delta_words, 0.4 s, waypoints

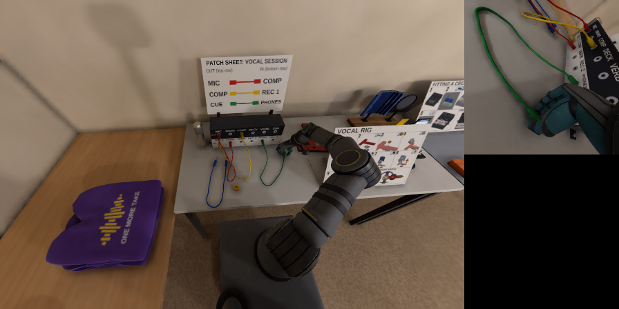R 295 686 540, 23 97 7, -93 20 31, 22, tips 13 21 104, 17 55 105, 3 58 106. Base. Head -5 52. Camera 701, 0 79 62, 100 0 0

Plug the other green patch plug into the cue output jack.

R right 2 down 5 near 1 tipaway 0 close 14t500508500i500495500m500492500 B500500500
